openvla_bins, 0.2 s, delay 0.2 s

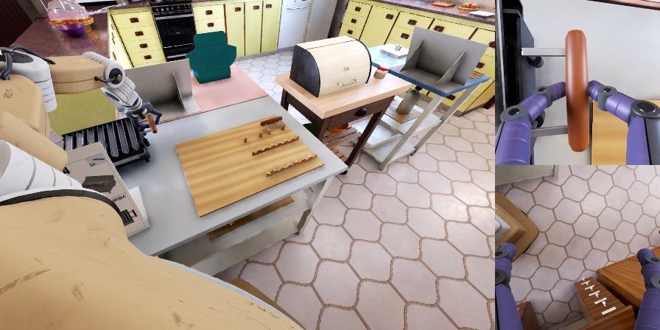R 441 192 67, 15 29 95, 97 -22 -8, 126, tips 0 -74 146, 0 74 147. L -400 -173 793, -7 24 97, 85 -49 18, 16, tips 0 17 144, 0 -16 145. Base. Head 34 49. Camera 611, 0 -66 -75

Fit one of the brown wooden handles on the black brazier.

128 128 128 128 128 128 255 128 128 128 128 128 128 128 130 129 128 128 128 3 128 128 128 128 128 128 128 128 128 128 128
